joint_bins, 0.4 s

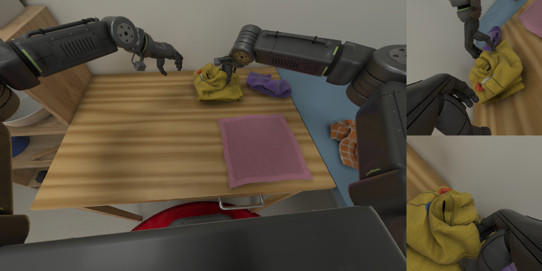R joints 92 38 -98 90 61 -61 59, 633 -149 866, 0 0 -100, 100 5 0, 28, tips 13 19 104, 17 60 105, 4 59 105, -11 60 102, -23 61 91. L joints 97 32 -101 78 110 -39 -34, 638 56 912, 24 -6 -97, -35 92 -15, 40, tips 12 -13 104, 18 -65 106, 4 -66 105, -10 -66 102, -23 -68 92. Torso joints 604. Base. Head -6 57. Camera 124 -7 1265, 53 -5 -84, -10 -100 0

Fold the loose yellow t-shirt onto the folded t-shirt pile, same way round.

128 128 128 128 128 128 129 61 128 132 128 128 124 128 128 124 128 128 124 128 128 124 128 128 128 128 128 128 128 128 127 128 128 128 128 128 128 128 128 128 128 128 128 128 128 128 128 128 128 128 128 128
